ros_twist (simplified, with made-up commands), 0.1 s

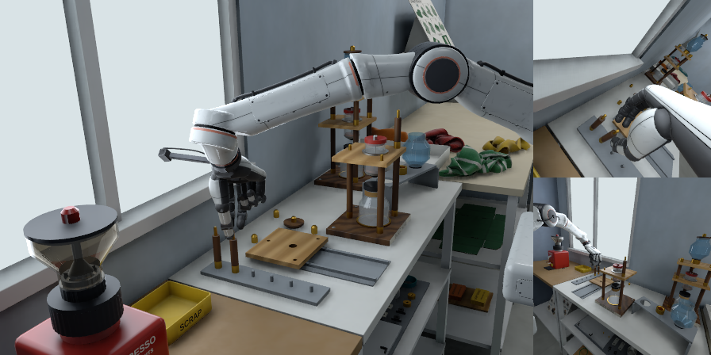R 753 235 130, 0 -1 -100, 33 -94 1, 33, tips 21 40 177, 34 94 178, 9 94 178, -14 57 94, -31 56 84. Base. Camera 121 1099 593, 50 -81 -31, -86 -51 -5

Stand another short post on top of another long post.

twist: {linear: {x: 0.000, y: -0.002, z: -0.064}, angular: {x: 0.00, y: 0.00, z: 0.00}}
gripper: {position: 0.026}
thumb: {thumb_x: 0.000, thumb_y: 0.014, thumb_z: 0.000}
index: {index_x: 0.000, index_y: -0.016, index_z: 0.000}
middle: {middle_x: 0.000, middle_y: -0.011, middle_z: 0.000}
ring: {ring_x: 0.000, ring_y: 0.000, ring_z: 0.000}
little: {little_x: 0.000, little_y: 0.000, little_z: 0.000}
cmd_vel: {linear: {x: 0.000, y: 0.000}, angular: {z: 0.00}}
